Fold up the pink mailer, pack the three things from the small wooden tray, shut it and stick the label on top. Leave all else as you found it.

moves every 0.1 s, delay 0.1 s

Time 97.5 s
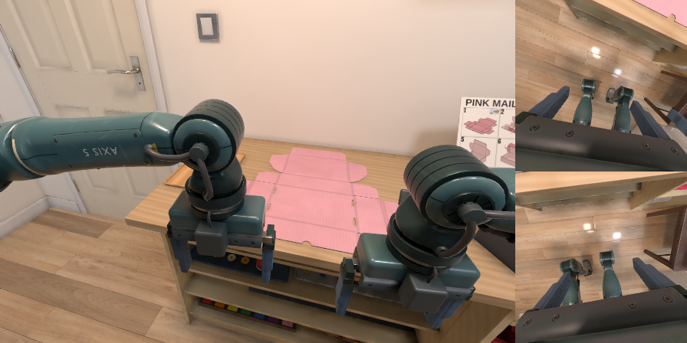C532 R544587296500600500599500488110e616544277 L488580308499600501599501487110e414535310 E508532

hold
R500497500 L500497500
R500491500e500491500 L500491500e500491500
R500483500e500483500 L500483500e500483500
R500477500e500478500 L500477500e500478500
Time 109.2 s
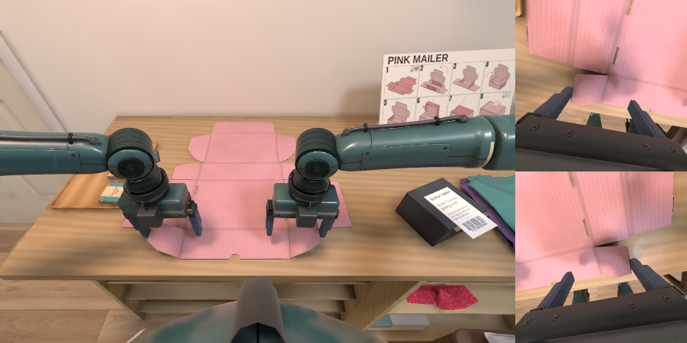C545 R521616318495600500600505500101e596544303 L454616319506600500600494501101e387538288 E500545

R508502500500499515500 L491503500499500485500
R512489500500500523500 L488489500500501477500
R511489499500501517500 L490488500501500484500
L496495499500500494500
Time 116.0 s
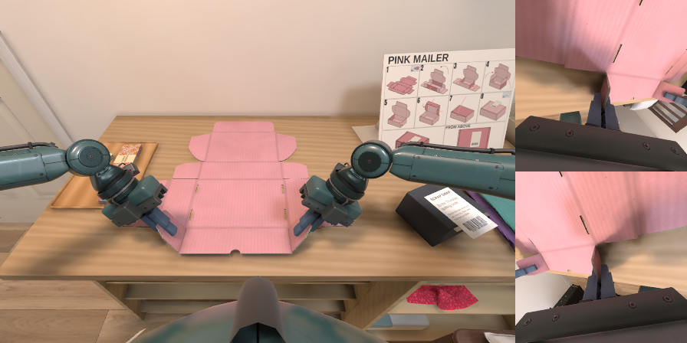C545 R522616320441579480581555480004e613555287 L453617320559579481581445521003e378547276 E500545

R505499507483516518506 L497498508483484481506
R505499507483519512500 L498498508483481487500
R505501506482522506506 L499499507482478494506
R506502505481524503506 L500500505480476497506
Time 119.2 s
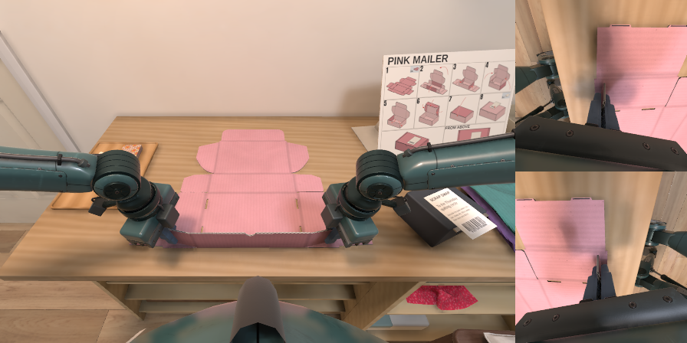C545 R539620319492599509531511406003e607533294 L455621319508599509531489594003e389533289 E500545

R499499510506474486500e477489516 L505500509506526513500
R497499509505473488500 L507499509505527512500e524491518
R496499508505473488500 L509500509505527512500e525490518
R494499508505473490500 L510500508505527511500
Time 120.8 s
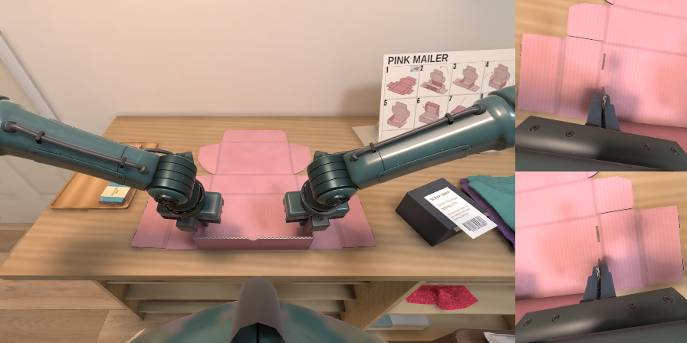C545 R526618328498595530600499510003e591526304 L469619328501595530600502491003e406527301 E500545

R506500502501500500540 L495501502501500499540
R511496502501500500540 L489497502501500499540e486505492
R512483501501501500540 L487484502501499500540e481502488
R511469500500501500540 L488469501500499500540
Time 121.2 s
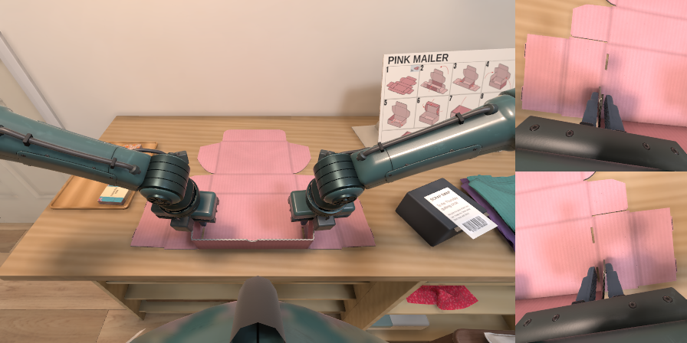C545 R530615328499595531600498509027e595524301 L466616328501595531600501492021e400528298 E500545

R510457500500500500539 L489457500500500500540
R510454499500498499500 L490453499500503501536
R510467494499486496500 L490467494499514504500
R510485490498473493500e512488486 L490485490498526507500e489488486
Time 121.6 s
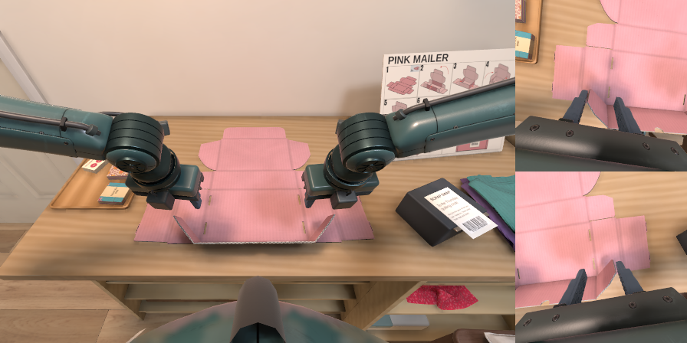C545 R534598327498595531598496518063e602515294 L461598327502595530598503483057e393520290 E500545

R510496488497466491500e510492488 L490495488498534509500
R511499486498464490500e510495489 L489499486498536510500
R511500485498463489500e513501490 L489500485498537511500
R512500485498463489500e514510491 L489500485498537511500
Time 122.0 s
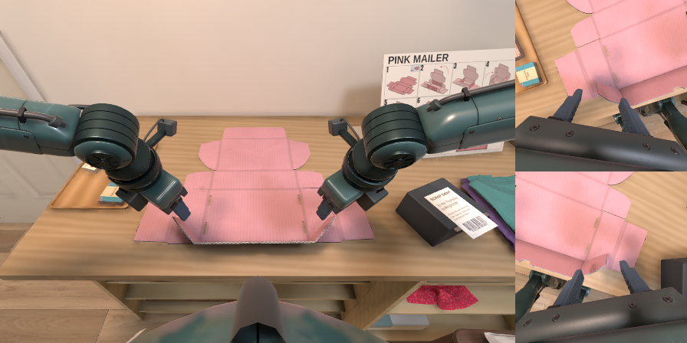C545 R539596321497596527574484566066e607513288 L456597321503596526575515435066e389517284 E500545

R512500486497463490500e513507490 L489500486498537510500
R511500486498463490500 L488500485498537510500e488505488
R511500486498463489500e509503491 L489500486498537510500e488510490
R510503487498465490500e511510493 L490503487498535510500
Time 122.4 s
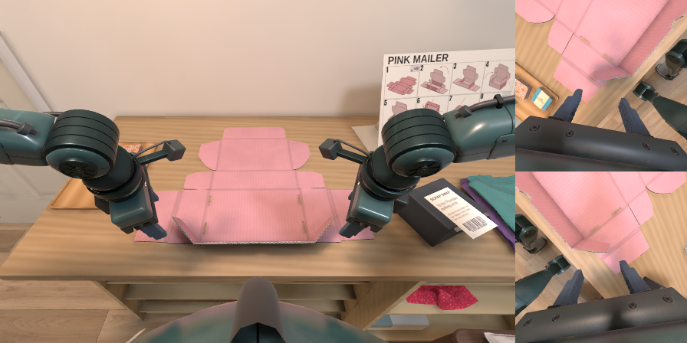C545 R544596315499597523525478594066e613515284 L452597315502597522526521406066e384519279 E500545

R508516491498475493500e506515500 L493516491498525507500
R505530494499487496500e503523506 L495530495499513504500e498519506
R502540497500495498500e501530510 L498540498500505501500e500528509
R501540500e498526510 L500540499e502525510
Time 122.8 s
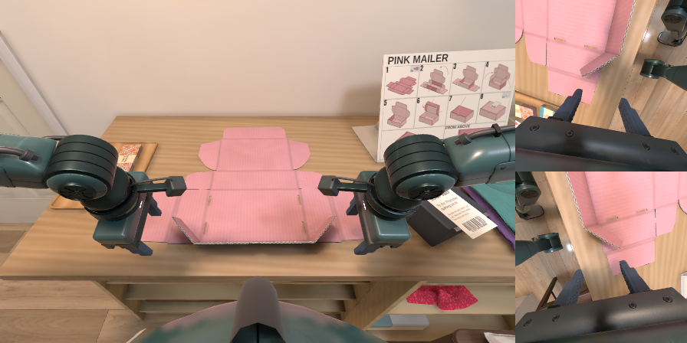C545 R547605312500598521499479598066e615522284 L449606312500598520501520402066e383523280 E500545

R500525500500500500500 L500525499500500500500
R500508500
L500500500
hold
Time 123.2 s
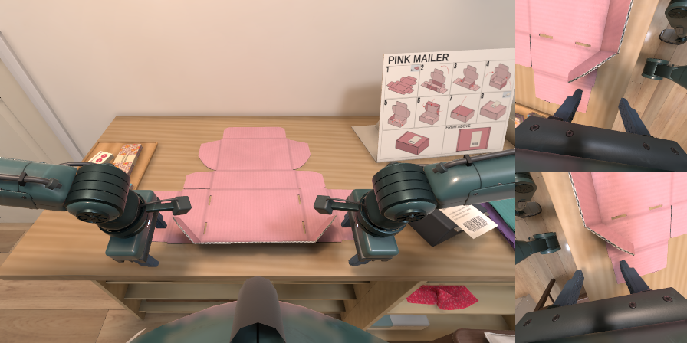C545 R547614312500598521499479598066e614529288 L449614312500598521500521402066e384530283 E500545

R498500500 L503500501
R486500504 L514500503
R474501508 L527501506
R468502509500499500500 L533502508500499500500
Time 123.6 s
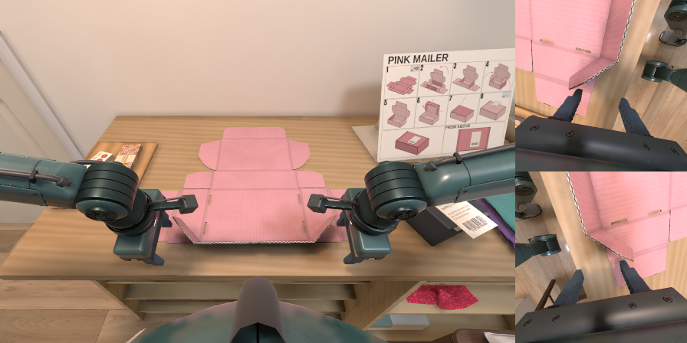C545 R543614313500598521499479598066e612528290 L453615313500598521500521402066e386530285 E500545

R467502508 L534501507
R466502506 L534502504
R467505503499500500492e469502520 L532505502499500500492
R475503502e476501514 L525503502499500500500
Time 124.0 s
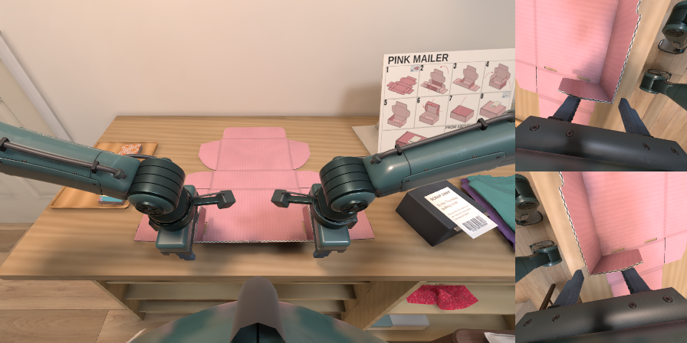C545 R528615316500598521498479598064e598530300 L468615315499598521501521402066e399530297 E500545

R483502501498500501486e485501508 L518502502498501499480
R487502502497500501500 L514502502497500499500
R489502501497499500484 L512502502497500500483
R492501501 L509501501
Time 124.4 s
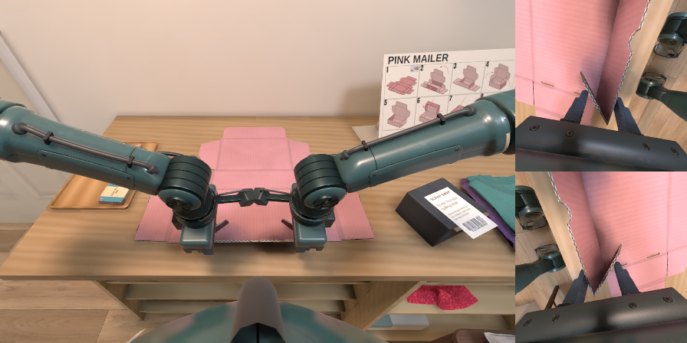C545 R520616317500599517498483599037e589530305 L476617316500599517502517401038e409532303 E500545

R494501501498500500490 L506501501498500500483
R494501501498500500490 L505501501
R495502501498500500482 L504501501498501500485
R497501501 L503501501
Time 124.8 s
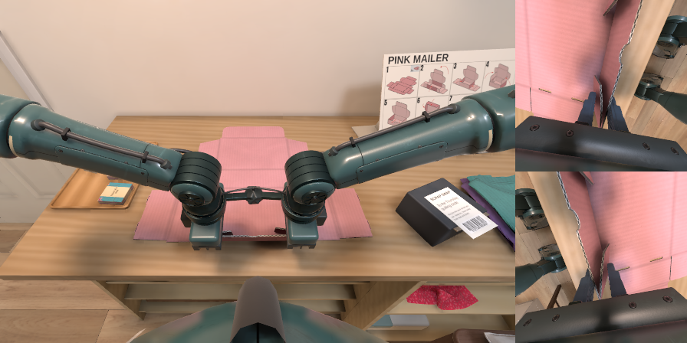C545 R518616317500599514498486599015e586531306 L479617317499599515501515401014e411533304 E500545

hold
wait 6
L501502499500500499497
Le500499500
hold
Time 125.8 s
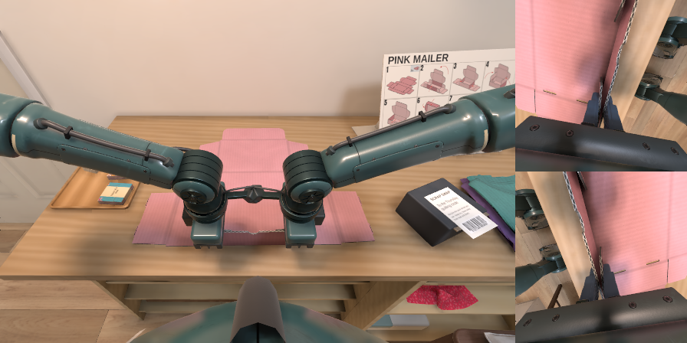C545 R518617317501599514498486599010e586531307 L479617317500599515502515401010e411532304 E500545

R500500501500500501511 L500502499499501500511
R502499500501500501500 L498501498500501500500
R504498499501500500520 L496500498501500500523
R505497499502500500500 L495498499502500500500
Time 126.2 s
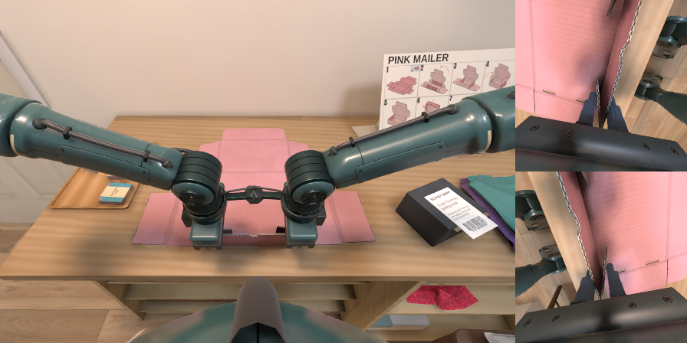C545 R518616317500599515498485599030e587531306 L478617317500599515501515401029e410532304 E500545

R505498500502500500516 L495498499502500500518
R507498499502500500500 L493497498502500500500
R510497498502500500517 L490497498502500500516
R514497498502500500500 L486497498502500500500
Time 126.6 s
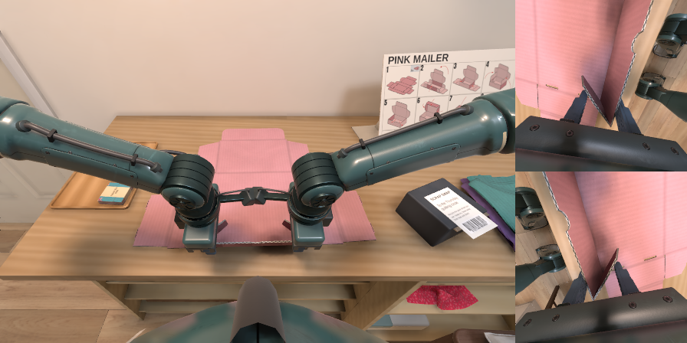C545 R521615317500598518498482598050e589530305 L476616316500598518501518402051e408531303 E500545

R518497498502500500511 L483497498502500500510
R523497499 L477497500
R527497501499500500505 L472497502499500500505e477493483
R530497504498501500500 L469497504498499500500e475494480
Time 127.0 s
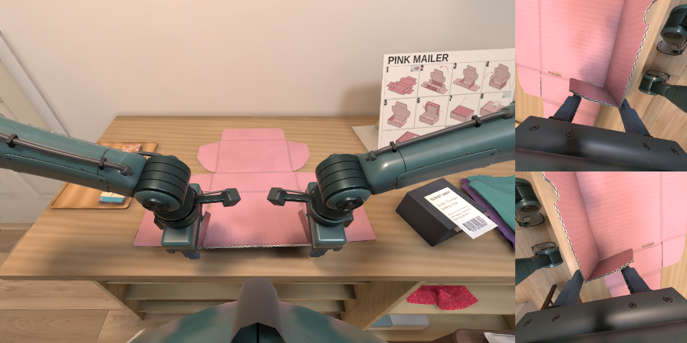C545 R531614316499598520498480598071e600529299 L465614316500598519502519402070e398529296 E500545

R531497507497504500507 L469497506497496500507
R528497510496516501500e518497485 L472497510496485498500
R524497513496528503508e512498489 L476497513496472497508
R522497515497533504500 L478497515496467497500
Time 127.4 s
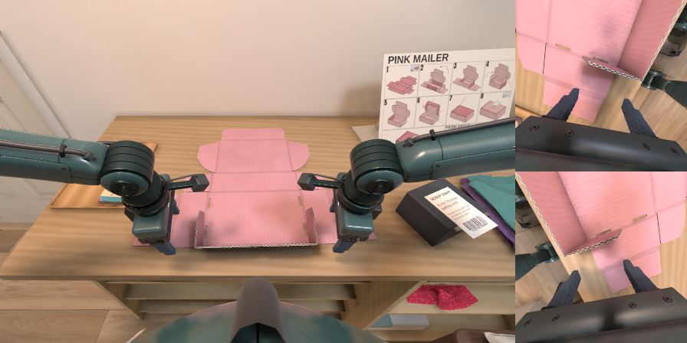C545 R543612321501599514521486597086e609528292 L453613320499599514524514404085e389529288 E500545

R522496516496534504507 L479496516496466497507
R521496516496534503500 L480496516496466496500
R520497517496534503507 L480497516496466496507
R518500516496534504500e504502496 L482500516496466497500e497501497
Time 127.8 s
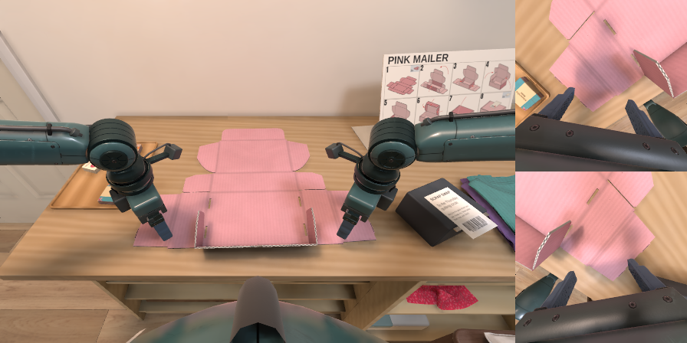C545 R551611327501600509562493578097e612529289 L445611326500600508564507424097e386530285 E500545

R515504515496533504500e501502499 L485504516496466497500e501501501
R509511516497533503500e497506504 L491510516497467496500e503505504
R504517515497533503500e494510507 L496517515497467496500e504510507
R501520515497534504500e493510509 L500520515496467496500e509511510
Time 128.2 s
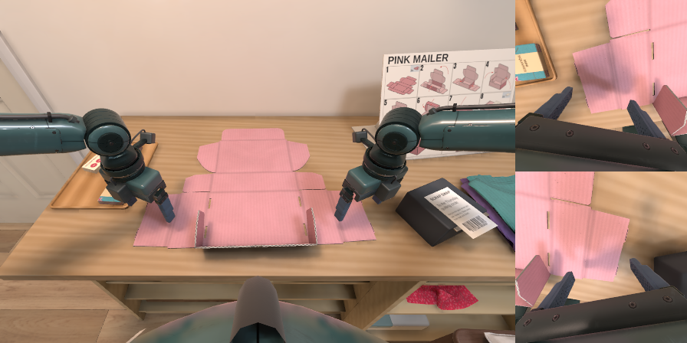C545 R557615335497600502595502532100e612532290 L439616333503600502596498472099e386533286 E500545

R500520514497531504500 L501520514496469497500e509509510
R499513509498519502500 L501513508498481498500
L500504503500493499500
R500499500
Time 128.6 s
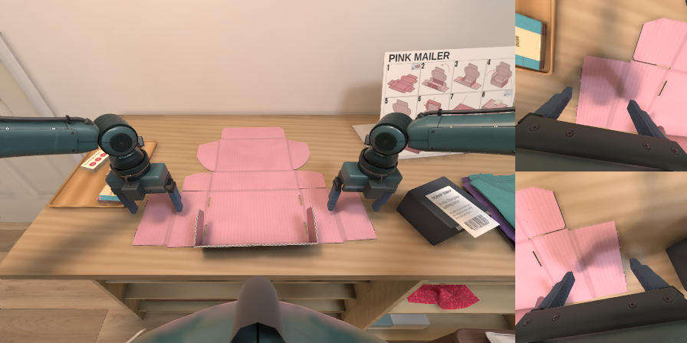C545 R556619339494600500600506502100e610534292 L440620337506600500600494501099e388535289 E500545

R501500499500500500500
R501502500 L500501499
R500509501500499500500 L500508496500500500500
R500515501500497500500 L501515493500499501500
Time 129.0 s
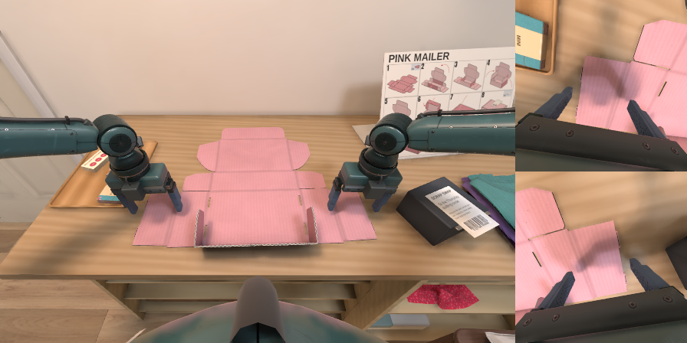C545 R557621339494600500600506502100e610535292 L439621337506600500600494502099e388535289 E500545

R500512500 L501512495
R500505500 L500505499
hold
hold
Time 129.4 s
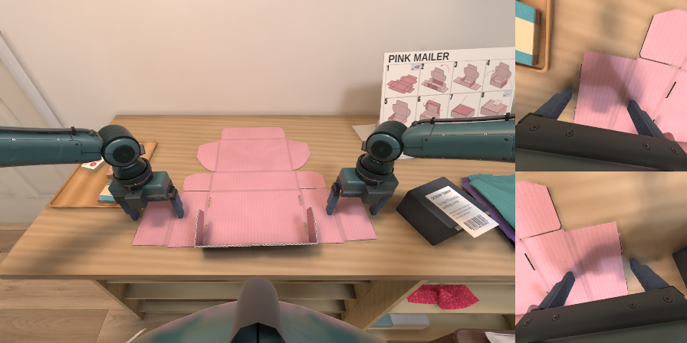C545 R557624339494600500600506504100e609537293 L440624336505600500600495503099e388537289 E500545

R493501500 L507501500
R486501500 L514501500
R488501500 L512501500
hold
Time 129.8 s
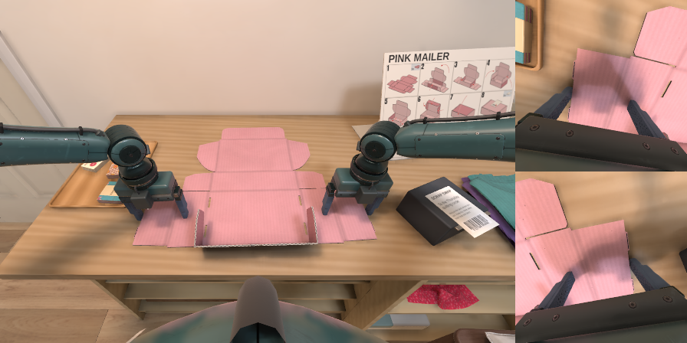C545 R554624339495600500600505504101e608537294 L443624336504600500600496503101e390537290 E500545

R496498500500500500500 L504498500500500501500
R496494500500500497500 L504494500500500503500
R495490500500500495500 L505490500500500504500
R493487500500500496500 L507487500500501504500
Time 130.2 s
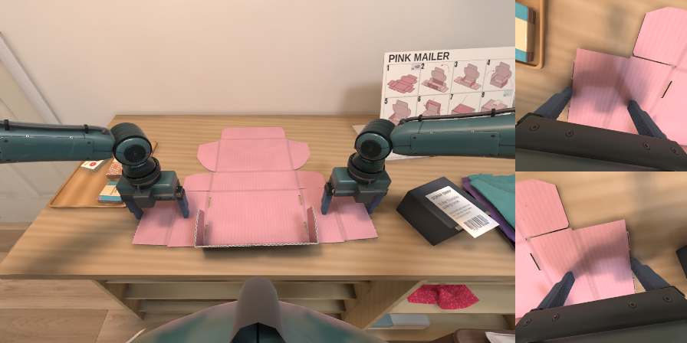C545 R554622339501600500600499503101e605535296 L443623336499600500600501504101e392535292 E500545

R490484500500499500500 L509484500500501501500
R488481500500499504500 L512481501500500496500
R486480499500500507500 L514480501500500493500
R484481499500500509500e504493496 L516481500500501491500e497492496
